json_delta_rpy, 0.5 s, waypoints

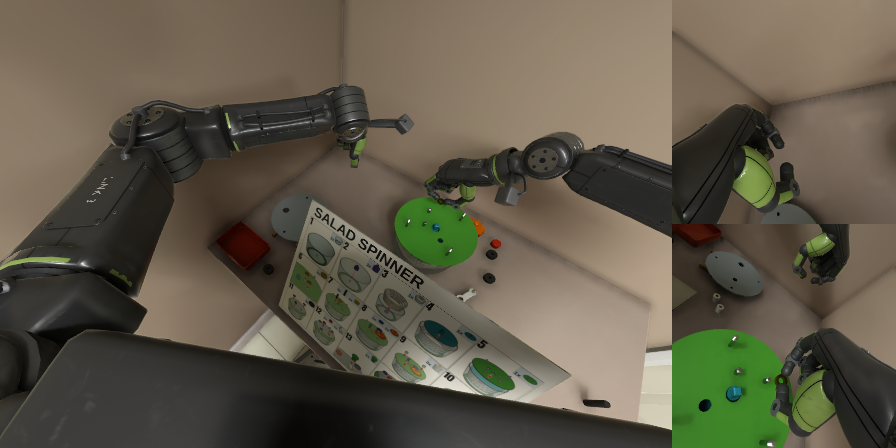R 498 -179 152, 2 4 -100, 53 85 4, 3, tips 17 34 106, 19 59 108, 6 45 63, -10 42 56, -22 42 51. L 593 34 170, 1 0 -100, -100 0 -1, 9, tips 17 -30 106, 18 -65 108, 6 -44 74, -10 -40 66, -22 -39 60. Base. Head 9 56. Camera 95 10 609, 55 8 -83, 15 -99 0

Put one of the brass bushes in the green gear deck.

{"right": {"position": {"x": 4.3, "y": 11.5, "z": -23.3}, "rotation": {"roll": 0.1, "pitch": -0.3, "yaw": 0.0}, "grip": 0.01, "thumb": {"thumb_x": 0.9, "thumb_y": 7.4, "thumb_z": -3.7}, "index": {"index_x": 0.4, "index_y": -7.0, "index_z": -3.7}, "middle": {"middle_x": 0.0, "middle_y": -0.4, "middle_z": 0.3}, "ring": {"ring_x": -0.1, "ring_y": -0.2, "ring_z": 0.5}, "little": {"little_x": 0.5, "little_y": -0.4, "little_z": 0.3}}, "left": {"position": {"x": -0.4, "y": -0.8, "z": 0.3}, "thumb": {"thumb_x": 0.0, "thumb_y": 0.1, "thumb_z": 0.0}, "index": {"index_x": 0.0, "index_y": 0.3, "index_z": 0.0}, "middle": {"middle_x": 0.0, "middle_y": -0.1, "middle_z": 0.2}, "ring": {"ring_x": -0.1, "ring_y": -0.2, "ring_z": -0.2}, "little": {"little_x": 0.0, "little_y": -0.1, "little_z": 0.1}}}
